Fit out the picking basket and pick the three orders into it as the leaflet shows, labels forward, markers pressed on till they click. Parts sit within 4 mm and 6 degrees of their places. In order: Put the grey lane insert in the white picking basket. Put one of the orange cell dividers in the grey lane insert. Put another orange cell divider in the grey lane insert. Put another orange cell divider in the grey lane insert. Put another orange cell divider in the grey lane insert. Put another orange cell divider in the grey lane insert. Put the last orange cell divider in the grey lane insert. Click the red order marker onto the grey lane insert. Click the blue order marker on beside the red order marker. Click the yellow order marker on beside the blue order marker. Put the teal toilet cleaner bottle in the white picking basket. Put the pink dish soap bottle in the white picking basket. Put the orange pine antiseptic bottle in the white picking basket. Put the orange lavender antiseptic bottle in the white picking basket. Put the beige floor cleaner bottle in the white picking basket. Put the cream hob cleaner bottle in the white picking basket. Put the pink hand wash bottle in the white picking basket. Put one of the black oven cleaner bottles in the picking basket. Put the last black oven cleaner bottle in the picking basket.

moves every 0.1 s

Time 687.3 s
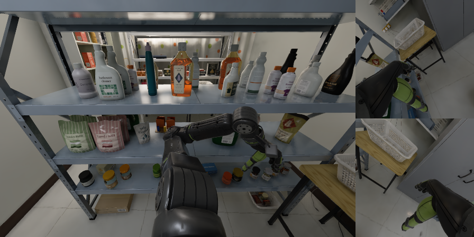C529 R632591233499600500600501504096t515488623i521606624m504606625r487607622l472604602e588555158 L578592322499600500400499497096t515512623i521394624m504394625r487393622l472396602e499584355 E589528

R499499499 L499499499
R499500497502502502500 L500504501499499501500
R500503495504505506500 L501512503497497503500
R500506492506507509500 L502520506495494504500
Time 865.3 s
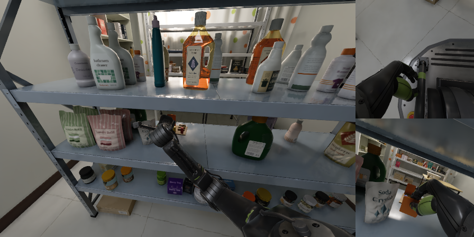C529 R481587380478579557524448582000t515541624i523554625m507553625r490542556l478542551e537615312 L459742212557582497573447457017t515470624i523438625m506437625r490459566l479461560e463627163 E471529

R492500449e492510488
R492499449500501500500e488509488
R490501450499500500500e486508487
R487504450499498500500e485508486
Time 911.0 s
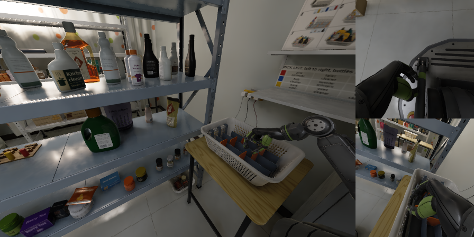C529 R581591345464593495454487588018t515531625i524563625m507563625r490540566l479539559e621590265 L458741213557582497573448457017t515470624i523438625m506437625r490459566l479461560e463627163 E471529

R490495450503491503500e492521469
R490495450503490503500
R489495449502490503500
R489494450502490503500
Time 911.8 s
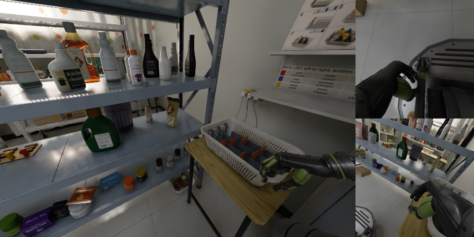C529 R574587304460592494435477573018t515531625i524563625m507563625r490540566l479539559e612603241 L458741213557582497573448457017t515470624i523438625m506437625r490459566l479461560e463627164 E471529

R497499493500498501500
hold
hold
hold
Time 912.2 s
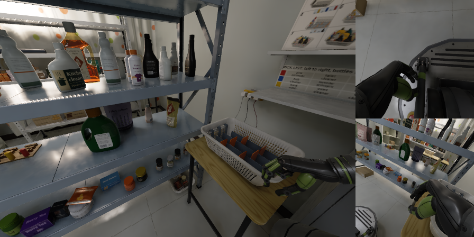C529 R574587302460591493434476572018t515531625i524563625m507563625r490540566l479539559e612604239 L458741213557582497573448457017t515470624i523438625m506437625r490459566l479461560e463627163 E471529

B501501501
B503505503
B506510506
B510515509
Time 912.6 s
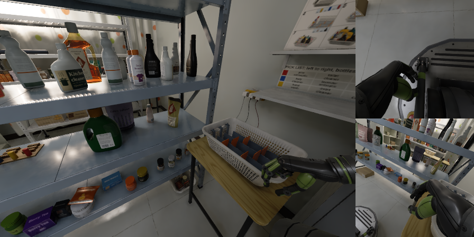C529 R573587302459591493434476571018t515531625i524563625m507563625r490540566l479539559e611604240 L458741213557582497574448457017t515470624i523438625m506437625r490459566l479461560e462627164 E471529

R497498500 B513520512
B515525514
B518529517
R498499500 B521533520
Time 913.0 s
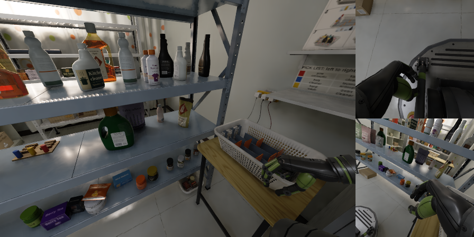C529 R573587302460591493434476571018t515531625i524563625m507563625r490540566l479539559e611604240 L458741213557582497573448457017t515470624i523438625m506437625r490459566l479461560e462627164 E471529

B523537523
B525541525
B528544527
B530548529
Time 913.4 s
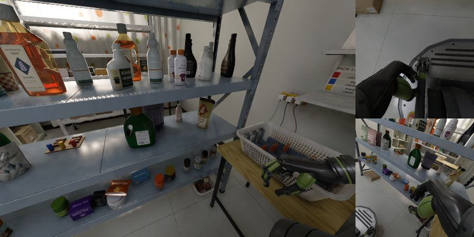C529 R573587302459591493434476571018t515531625i524563625m507563625r490540566l479539559e611604240 L458741213557582497573448457017t515470624i523438625m506437625r490459566l479461560e462627164 E471529

B531551530
B533555532
L499500500 B534556534
B535558535
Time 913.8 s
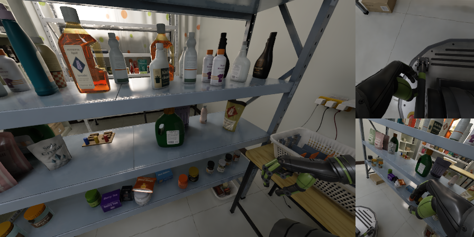C529 R574587302460591493434476571018t515531625i524563625m507563625r490540566l479539559e612604239 L458741213557582497573448457017t515470624i523438625m506437625r490459566l479461560e463627163 E471529

B536560536
B537561536
B538562537
B538563537
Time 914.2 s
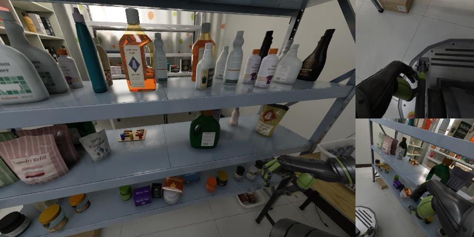C529 R574587301459591493434476571018t515531625i524563625m507563625r490540566l479539559e611604239 L458741213557582497573448457017t515470624i523438625m506437625r490459566l479461560e462627163 E471529

B537562536
B537561536
B536561537
B535559536
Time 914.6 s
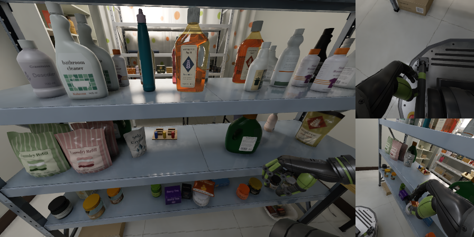C529 R574587301460591493434476571018t515531625i524563625m507563625r490540566l479539559e612604239 L458741213557582497573447457017t515470624i523438625m506437625r490459566l479461560e463627163 E471529

B535558535
B534555533
B532552531
B531551530
